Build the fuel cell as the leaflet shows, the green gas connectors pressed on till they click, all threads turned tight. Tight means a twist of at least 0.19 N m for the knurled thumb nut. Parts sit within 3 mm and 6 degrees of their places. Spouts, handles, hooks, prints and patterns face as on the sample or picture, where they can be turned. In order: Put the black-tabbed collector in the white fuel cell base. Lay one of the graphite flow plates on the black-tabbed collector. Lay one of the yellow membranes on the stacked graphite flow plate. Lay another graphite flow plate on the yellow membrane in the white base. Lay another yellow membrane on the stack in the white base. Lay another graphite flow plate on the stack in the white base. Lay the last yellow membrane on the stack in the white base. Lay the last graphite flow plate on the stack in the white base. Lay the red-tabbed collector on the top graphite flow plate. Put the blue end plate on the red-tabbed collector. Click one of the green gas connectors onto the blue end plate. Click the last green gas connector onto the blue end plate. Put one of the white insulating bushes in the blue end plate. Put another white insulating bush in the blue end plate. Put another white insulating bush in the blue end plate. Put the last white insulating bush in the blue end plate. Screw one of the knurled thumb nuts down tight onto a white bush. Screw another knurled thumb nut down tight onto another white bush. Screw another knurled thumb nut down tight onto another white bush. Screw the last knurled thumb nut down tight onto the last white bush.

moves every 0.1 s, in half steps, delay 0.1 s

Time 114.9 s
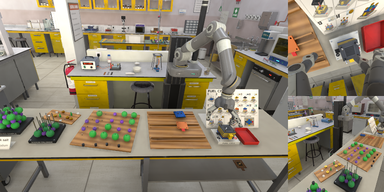C529 R630657462504600499593496464113t500430677i530617664m500567678r470618662e623529542

R445514517500536503500i500505495
R445514517500534503500
R444514516502534501500i500501499r500505496
R444514516502536501500
R444514516500536500500r500502498
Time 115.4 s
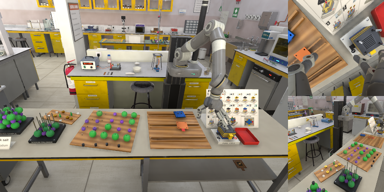C529 R614661466503600499575497434113t500431676i530624657m500567678r470622659e620528542

R445514517500536500500
R443512517502536501500e498502496
R444512516500534503500
R445514517500534503500
R445514517500536500500
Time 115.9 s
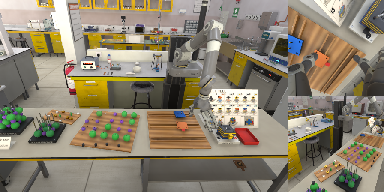C529 R599665471502600499548498412113t500431676i530624657m500567678r470624657e618528541

R445516517500536500500
R445516517500536503500
R447518515500536503500
R450522513500534500500
R456528512500532500500
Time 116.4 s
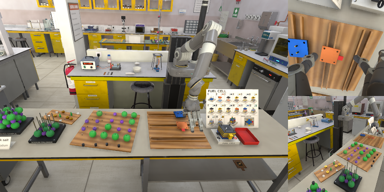C529 R583670475500600499514499401113t500431676i530624657m500567678r470624657e615530538

R471526509500522500500
R492518504499510502500
R499510502
R500504500500500500500
hold
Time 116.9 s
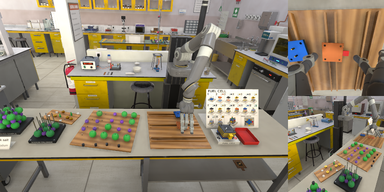C529 R577675477500600498497498400113t500431676i530624657m500567678r470624657e613533535

R500500500
hold
hold
R500520500e504516491
R500540500
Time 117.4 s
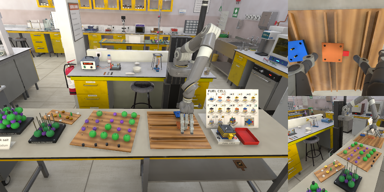C529 R577675477500600499497499400113t500431676i530624657m500567678r470624657e613533534

R500540500
R500526500
R499512502
hold
hold
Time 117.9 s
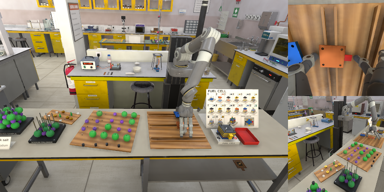C529 R577684477500600499497499400113t500431676i530624657m500567678r470624657e612539531

hold
Rt500504500m500496500
Rt500512500m500489500
Rm500489500
Rt500509500m500489500
Rt500497500m500497500
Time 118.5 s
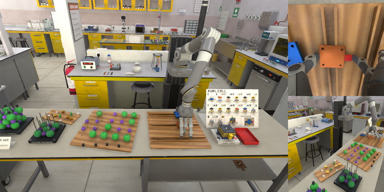C529 R577684477500600499497499400098t500438676i530624657m500560678r470624657e612539531

Rt500502501i500496504m500487500r500495504
Rt500509501i500493506m500479499r500493506
Rt500514500i500493506m500477498r500493506
R500498500t500519499i500492506m500476497r500492506
R500490500i500492506r500492506
R503478500500498500500i500492506m500476497r500492506
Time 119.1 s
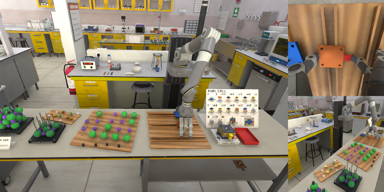C529 R577683477500600499497499400096t500437676i530617663m500556678r470617663e612539531

R506460499500490500500t500517500i500492505m500475498r500492505
R512446497500480500500i500492505r500492505
R528446493500470500500i500492505r500493504
R543456489502464501500i500492505r500492504
R553466485502464501500
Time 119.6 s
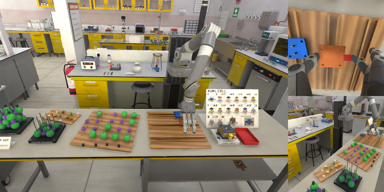C529 R580673476500600498511498401096t500437676i530605671m500557678r470605671e613531536

R557472483500464500500i500497501r500494503
R557476483500464500500i500499500r500494503e520492513
R559480484500464500500e523498509
R562482484500464500500i500497501r500497501
R563480482500462500500
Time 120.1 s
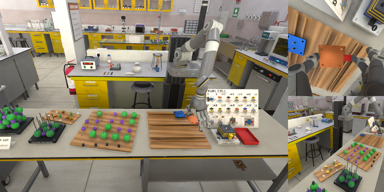C529 R596665472500600499546499411096t500438676i530599674m500557678r470596676e618528541

R559480484501464498500
R559480484501464498500i500497501
R560480482500464500500
R562480484500464500500
R559480484500464500500
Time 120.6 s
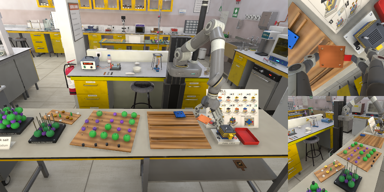C529 R613660467501600499574499433096t500437676i530595676m500557678r470594676e621527543

R560482482500464500500
R560480482500464500500
R562480484498462499500e514508501
R559480484498464499500e516510499
R561482485501464498500
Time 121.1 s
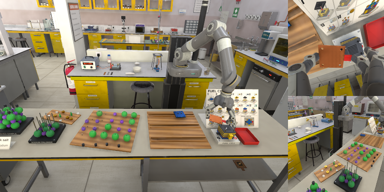C529 R630655462501600499593499464096t500437676i530594676m500557678r470594676e625528543

R560484482500464500500
R559490481498464499500
R552508486498468499500
R537526490500474500500
R519526494500484500500
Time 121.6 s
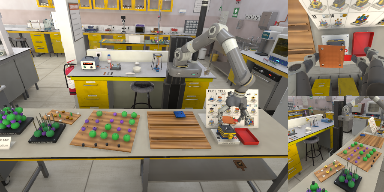C529 R647653458501600500600499497096t500437676i530594676m500556678r470594676e628533541

R504518498
R499510502
hold
hold
hold
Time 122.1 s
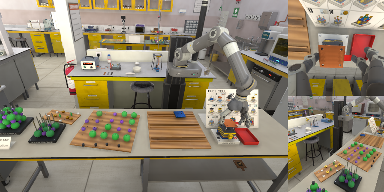C529 R649658457501600500600499504096t500437676i530594676m500556678r470594676e629536539

hold
R500506500
R500514500
R500516500
R500512500
R500508500
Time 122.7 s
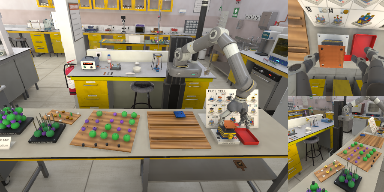C529 R649660457501600500600499504096t500437676i530594676m500557678r470594676e629538538

R500506500
hold
R499500502
hold
hold
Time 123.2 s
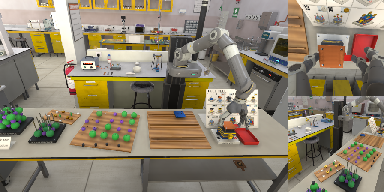C529 R649662457501600500600499504096t500437676i530594676m500557678r470594676e629538538

R500504500
R499510502
R499516502
R500520500500500497500
R500518500
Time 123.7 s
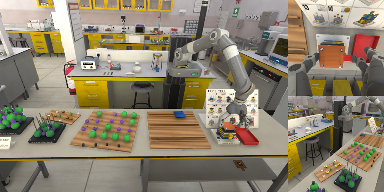C529 R649664458501600500600499504096t500437676i530594676m500556678r470594676e629539537

R497516500
R500508500
hold
R500498500
hold
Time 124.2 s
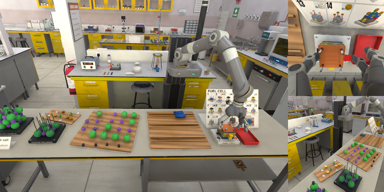C529 R649668457503600500600497504096t500437676i530594676m500556678r470594676e629541536

Rt500513500m500481499
Rt500504500m500493500
R500496500t500499500m500501500
R500490500t500498500m500502500
R500482500t500497501m500503500
R499478502t500497501m500503500
R499478502t500496500i500506497m500505500r500506497
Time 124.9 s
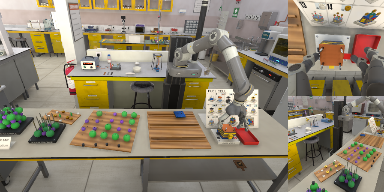C529 R649665457503600499600497504102t500434676i530594676m500559678r470594676e628540536

R500486500t500495500i500518491m500509500r500516491
Rt500496499i500520489r500517491
Rt500498500i500519488r500516490
Ri500512491r500513491
Rt500499500i500510492r500512491
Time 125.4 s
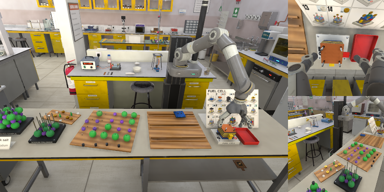C529 R649663457503600500600497504115t500430676i530616664m500568678r470613666e628538537

Ri500507494r500509493
Rt500500499r500506495
R500496500t500502499m500497500
R499478502t500510500m500489500e506490509
R494458501500502500500t500512500m500489500
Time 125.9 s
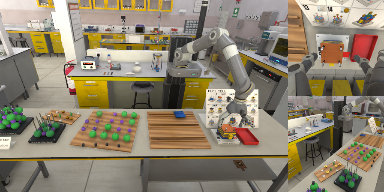C529 R649662457503600500600497504114t500430676i530624657m500567678r470624657e628538537

R478448509500516500500m500491500
R453450517502532501500t500507500
R432472525502538501500t500497500i500499501m500495500r500499501
R421498529500538500500i500500499m500499500r500501500
R419514529500536500500t500501500
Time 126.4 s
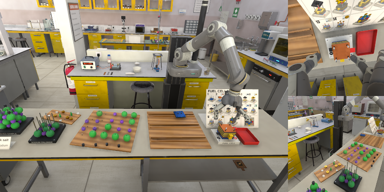C529 R637652462502600499598498481093t500439676i530624657m500555678r470624657e626529543

R416518530502538501500t500503500i500500499m500496500r500499500
R418520534502538501500t500510500i500497503m500487499r500496503e487484508
R421518536500536500500t500503500i500501500m500497500r500500499e488484509
R426520543500536500500m500504500r500503497
R427520548500538500500r500503497
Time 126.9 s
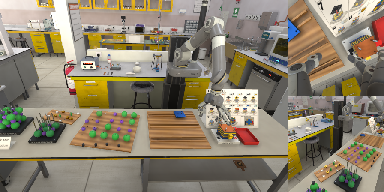C529 R615657471502600498585497447082t500443676i530624658m500548678r470618663e620523546

R429518552500538500500
R433518557502538501500
R439520562502538501500
R444520566500536500500m500501500r500505496
R446518570500536500500
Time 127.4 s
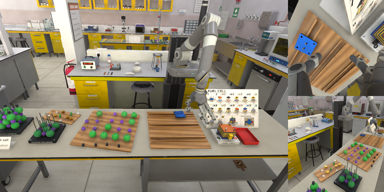C529 R596663487502600498559497419089t500442676i530625657m500555678r470616664e615518549

R449518572500538500500
R452520572500538500500r500505496
R453522570500536500500r500505496e485492507
R457526565500534500500e484498498
R464530555502530501500e476502489
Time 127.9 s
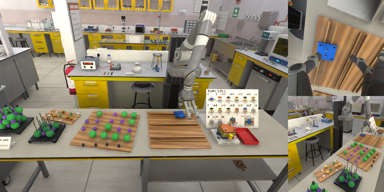C529 R582668507501600496527496404090t500442676i530625657m500555678r470623659e608514552

R479528535502520501500r500502498e481508486
R492522514500510500500e491510486
R499514504e497508490
R500506500r500503497e499504494
Re498502499
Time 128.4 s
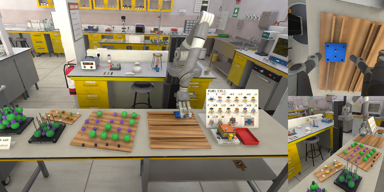C529 R579674513500600496513496401090t500442676i530625657m500555678r470623659e604515549

hold
R500500500
hold
R500504500
R500520500
R500538500
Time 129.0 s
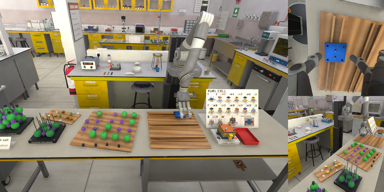C529 R578675513500600496514496401090t500442676i530625657m500555678r470622659e604516549

R500536500
R500526500
R500512500
hold
hold
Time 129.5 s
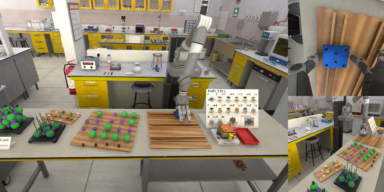C529 R578682513500600497514497401090t500442676i530625657m500555678r470622659e600521543

hold
Rt500503500m500496500r500502498
Rt500511500m500488500
hold
Rt500511500m500488500
Rt500500499m500499500
Rt500505499i500498502m500489499r500501499
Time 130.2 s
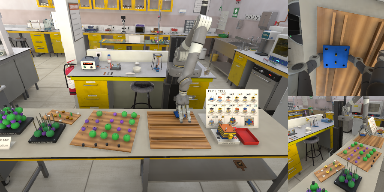C529 R578682513500600496514496401075t500449676i530625657m500547678r470621660e599521543

Rt500512498i500494505m500479496r500498502
Rt500517497i500492507m500472494r500494505
R500498500i500492506m500474495r500492506
R500490500t500519497i500492506m500473494r500491506
R501476498i500492506r500493505
R505456494500502500500i500492505r500492505
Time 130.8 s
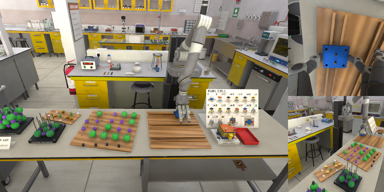C529 R578681513500600496513496401072t500450676i530615665m500545678r470613667e600520543

R512442484i500492505r500492505
R531442461500502500500i500493504
R549452437i500492504r500495503
R559466424502502501500
R562476419502504501500i500494503r500497501e564526495
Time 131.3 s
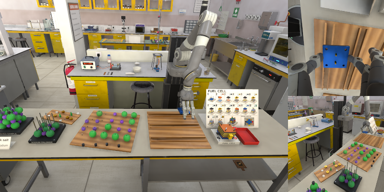C529 R585668504501600496512496401072t500450676i530604672m500545678r470603673e611515552

R564480420i500494503e558528493
R567480423500502500500e548526493
R571478428498504499500r500496502e544526495
R575478431e541526495
R579478437498502499500
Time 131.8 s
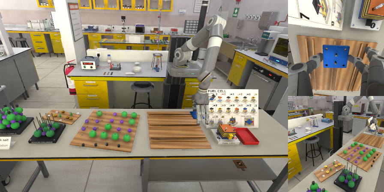C529 R604662483500600497509497400072t500450676i530596676m500545678r470599674e627522550

R583478442
R585478446500502500500
R588478451500502500500
R589480454497502500500
R588482455498504499500
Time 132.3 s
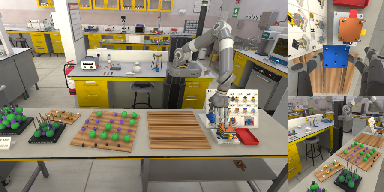C529 R627656467500600498507498400072t500450676i530595676m500545678r470596676e637530549

R579490461
R561502468498502499500e524536491
R533512482
R511514496
R500510500
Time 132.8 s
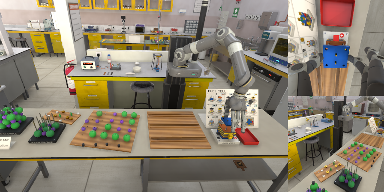C529 R646655457500600497504497400072t500450676i530595676m500546678r470596676e644540547

hold
hold
R500500500
hold
hold
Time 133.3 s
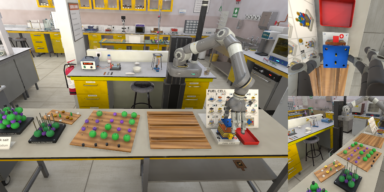C529 R646656457500600496504496400072t500450676i530595676m500546678r470596676e644540546

R499504502
R499510502500498500500
R497514500
R498514499
R500512500
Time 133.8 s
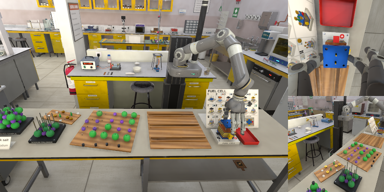C529 R646659457500600497505497400072t500450676i530595676m500546678r470596676e644541546

R500508500
hold
hold
hold
R499504502
R499510502
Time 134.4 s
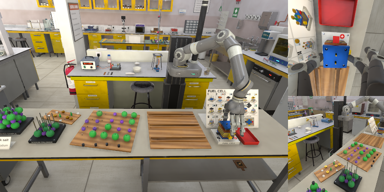C529 R646661457500600496505496400072t500450676i530595676m500546678r470596676e644542545

R500516500
R500518500497500500500
R500516500
R499512502
R498506499
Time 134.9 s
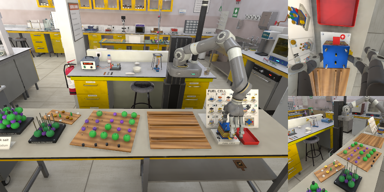C529 R646665457500600496505496400072t500450676i530595676m500546678r470596676e645544544

hold
hold
Rt500513498m500479496r500499500
R500498500t500504500m500493500
R500488500t500499500m500501500r500501500
R500476500t500498500m500502500r500501500
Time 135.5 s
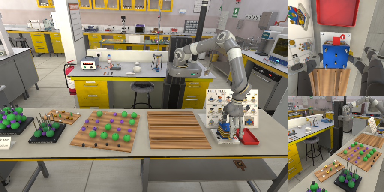C529 R646666457500600495505495400074t500449676i530595676m500546678r470595676e645544544

R500456500503500500500t500497500m500503500
R499444502506500499500t500496500m500503500
R498448499507500500500t500494500i500514492m500508500r500514492
R500462500i500519489r500521487
R500480500504500501500t500497500i500523485r500520487
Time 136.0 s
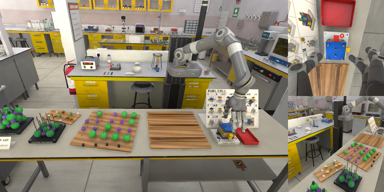C529 R646653457500600499505499400084t500445676i530601673m500552678r470603673e643540546

R500494500t500498500i500517488r500514490
Ri500511491r500510492
Ri500506495
Ri500503497r500504496
hold
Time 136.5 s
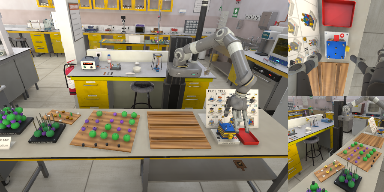C529 R646652457500600500505500400090t500442676i530623658m500555678r470623659e642539546

Ri500501499 B500500498
Rr500501499 B500500493
B500500487
B500500480
B500500473
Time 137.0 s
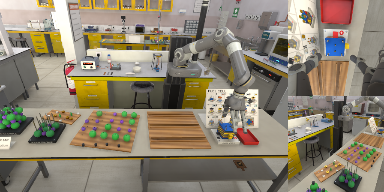C529 R641652456500600500502500400090t500442676i530624657m500555678r470624657e641539545

R497500500 B500500466
B500500460
B500500454
R498500499 B500500449
B500500444
